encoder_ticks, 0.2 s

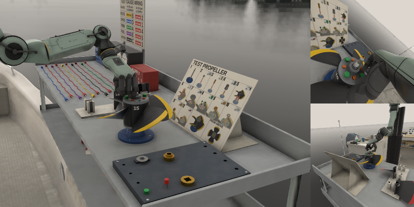R joints -10 39 60 -40 -94 80, 751 -19 1051, 1 -6 -100, 25 -97 6, 12, tips 22 34 129, 23 79 130, 8 52 89, -13 49 79. Torso joints 832. Base. Camera 286 -1185 1466, 43 84 -33, 89 -45 1
1935,2492,2735,1587,974,2962,12,22,34,129,23,79,130,8,52,89,-13,49,79,832,0,0,2048

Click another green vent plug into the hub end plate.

1934,2491,2732,1587,977,2965,12,22,34,128,23,79,130,8,52,89,-13,49,80,832,0,0,2048
